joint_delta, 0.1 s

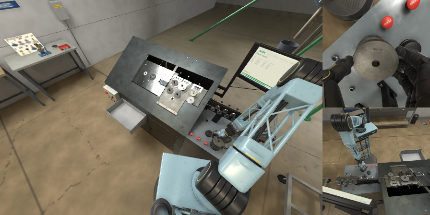R joints 36 54 3 127 31 -3 -86, 455 -254 955, 2 0 -100, 93 37 2, 98, tips 0 -62 176, 30 50 178, 0 59 178, -30 51 178. Torso joints 796. Base. Camera 15 216 1940, 60 10 -80, 16 -99 0

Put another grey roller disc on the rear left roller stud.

R527448561541494454518485t500525498i500487498m500486500r500486498 B500500500
